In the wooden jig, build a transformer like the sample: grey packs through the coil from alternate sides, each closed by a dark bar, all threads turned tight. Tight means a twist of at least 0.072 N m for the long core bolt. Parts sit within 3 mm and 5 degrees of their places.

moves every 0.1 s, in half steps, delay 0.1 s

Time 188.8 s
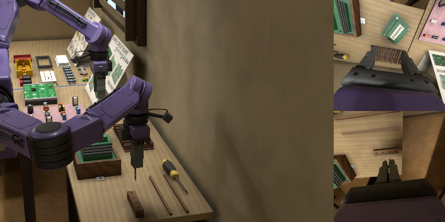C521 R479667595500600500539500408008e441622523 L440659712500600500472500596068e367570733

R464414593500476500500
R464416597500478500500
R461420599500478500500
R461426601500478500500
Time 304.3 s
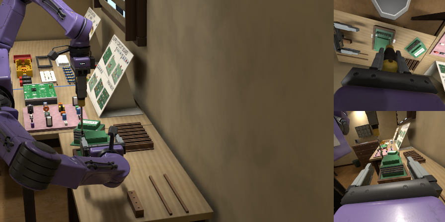C521 R450669633472500596596500528094e429633513 L432643662500600500451500587031e375565719

L500510502
L500506500502500500500e506504504
L500504500502522500500e513510511
L500504500502550500500
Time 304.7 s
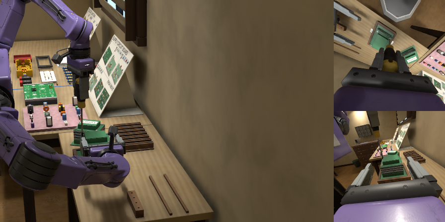C521 R450669633473500596596500527094e429633513 L432644662500600500442500581031e376565719

L500504502500586500500
L500504502500614500500e538544545
L500504502500630500500
L500504502500636500500
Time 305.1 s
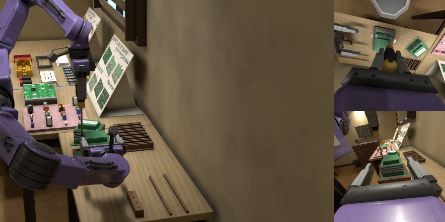C521 R450669633473500596596500527094e429633513 L432645661500600500490500599031e381571726

L500504502500638500500
L500504500502638500500
L500504500502640500500e542556530
L500504500502640500500
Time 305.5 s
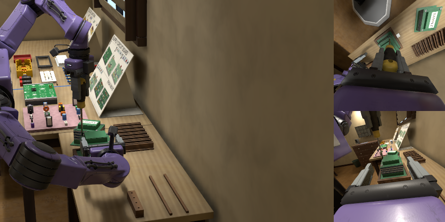C521 R450669633473500596596500527094e429633513 L432645661500600500558500582031e386577731

L500504502500638500500e540564528
L500504502498638500500
L500504502498638500500e534564523
L500504502498638500500
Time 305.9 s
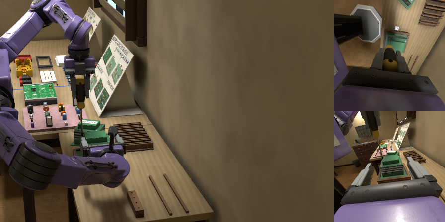C521 R450669633473500596596500527094e429633513 L431645661500600500600500502031e394590736

L500504502500638500500e533564515
L500504502500640500500
L500504502498640500500e531568509
L500504504498640500500
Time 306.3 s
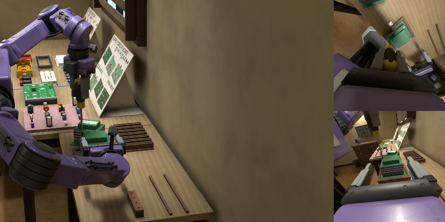C521 R450669633473500596596500527094e429633513 L431645661500600501569501428031e399600738

L500504504498638500500e528568504
L500504504498638500500
L502504502500638500500e526568498
L502504502500638500500
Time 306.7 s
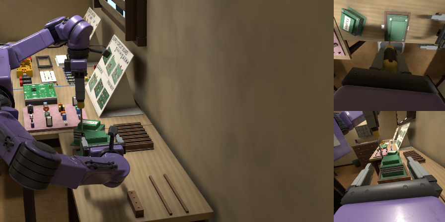C521 R450669633473500596596500527094e429633513 L431645662500600500494500400031e403610738

L502504502500640500500e525570490
L502504502498632500500e517552491
L502504502498594500500
hold
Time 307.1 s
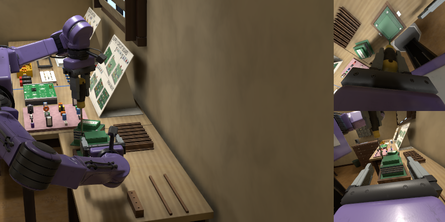C521 R450669633473500596596500527094e429633513 L431645662500600501424500435031e407619736

hold
hold
hold
L500496500
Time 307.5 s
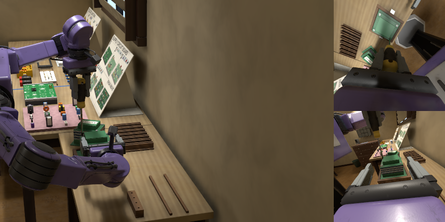C521 R450669633472500596596500527094e429633513 L431645662500600500417500445031e407619736

L500488500500494500500
L500486500500454500500
L498488500500408500500
L498496500500374500500e475440512
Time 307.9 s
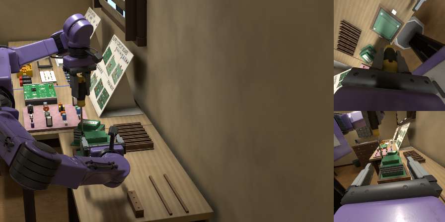C521 R450669633472500596596500528094e429633513 L431643662500600500432500426031e405614737

L498498500500362500500
L500498500500360500500e471438506
L500498498500358498500
L500498498500358498500e470440497
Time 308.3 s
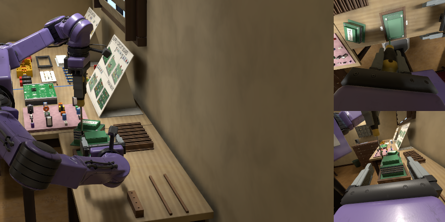C521 R450669633472500596596500528094e429633513 L431643662499600500511500401031e400603738

L500498498500358500500
L500498498500360500500e471442491
L502498498500358500500
L500500498500358500500e467440485
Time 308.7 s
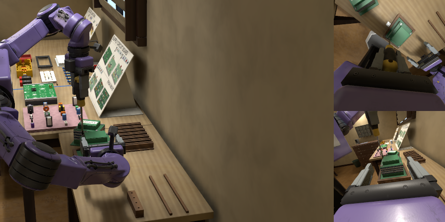C521 R450669633472500596596500528094e429633513 L431643661500600500583500444031e395592737

L500500500500358500500
L500498500500360500500e466442479
L502498500500360500500
L502498500500358500500e462444471
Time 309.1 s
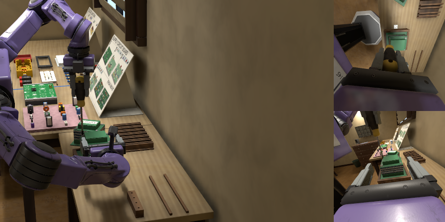C521 R450669633472500596596500528094e430633513 L431643661500600500596500526031e389582733

L502500500500358500500
L502498500500358500500e459446462
L502498502500358500500
L500498502500358500500e456448452
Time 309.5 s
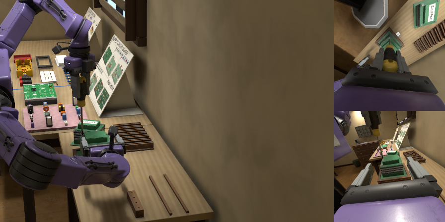C521 R450669633472500596596500528094e429633513 L432643661500600500542500591031e381572726

L500500502500358500500e460454452
L500500502502360500500e471468461
L500502502500368500500e482480476
L500508502500408500500e493492489
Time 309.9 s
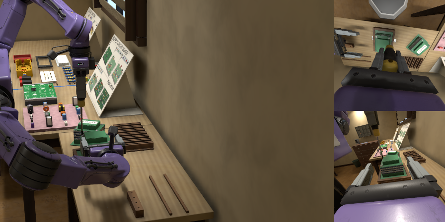C521 R450669633472500596596500528094e429633513 L432643662500600500459500591031e376565719

L500512502500452500500e500498496
L500512502
L500506500500500500500
L500504500502522500500
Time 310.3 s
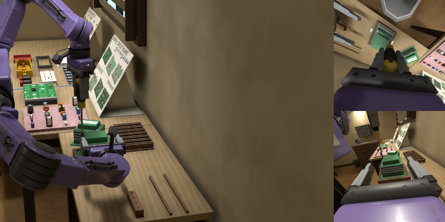C521 R450669633473500596596500527094e429633513 L432645662500600500441500581031e376565719

L500504500502550500500
L500504500500586500500e531532537
L500504502500614500500
L500504502500630502500
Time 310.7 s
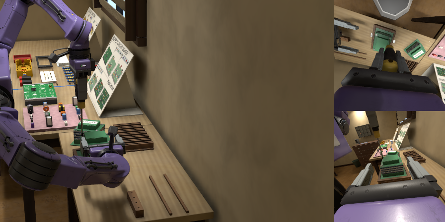C521 R450669633473500596596500527094e429633513 L432645661500600500480500598031e379569724

L500504502500636502500
L500504500500638500500
L500504500500640500500e539556535
L498504502500640500500
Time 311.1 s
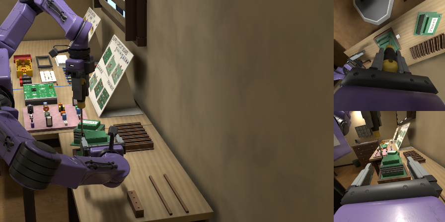C521 R450669633473500596596500527094e429633513 L432645661500600500558500582031e386577730

L500504502500640500500e539562531
L500504502500638500500
L500504502500638500500e538562523
L500504502500638500500
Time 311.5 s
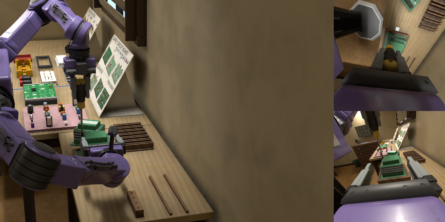C521 R450669633473500596596500527094e429633513 L431645661499600500599501513031e392587735

L500504502500640500500e534564519
L500504502498640500500
L500504504498640500500e531568515
L500504504498638500500
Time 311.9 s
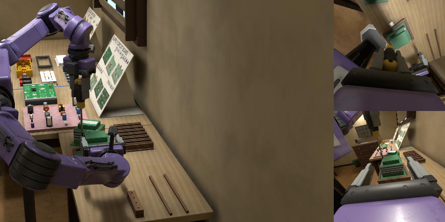C521 R450669633473500596596500527094e429633513 L431645661499600500576501435031e398597738

L500504504498638500500e530568507
L500504502500638500500
L500504502500640500500e528568500
L500504502500640500500
